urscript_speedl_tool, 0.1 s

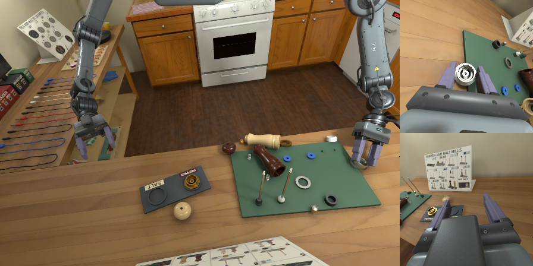R -383 499 451, 45 18 -87, -89 0 -46, 78. L 486 650 447, -36 60 -72, -92 -37 16, 47. Base. Camera 686, -8 71 70, 99 11 0

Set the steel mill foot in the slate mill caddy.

speedl(in_tool([0.000, 0.000, 0.000, 0.00, 0.00, 0.00]), a=5) # right
rq_move(43) # right
speedl(in_tool([0.000, 0.000, 0.000, 0.00, 0.00, 0.00]), a=5) # left
rq_move(218) # left
set_base([0.000, 0.000, 0.00])
